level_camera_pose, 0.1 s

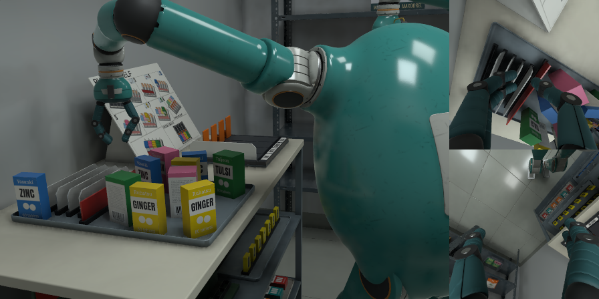R 455 153 1358, 0 100 1, -94 0 -35, 126, tips 0 -75 146, 12 74 147, -12 74 147. L -278 267 1122, -2 100 -1, 99 2 12, 23, tips 0 20 145, 12 -19 147, -12 -19 147. Base. Camera 400, -1 27 96, 100 4 0
R614538589500600501406500465126t500500500i500500500m500500500 L431567531498600499599502512023t500500500i500500500m500500500 B500500500

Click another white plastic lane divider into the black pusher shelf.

R614538590500600501406501465126 L416569522499600499599501486023
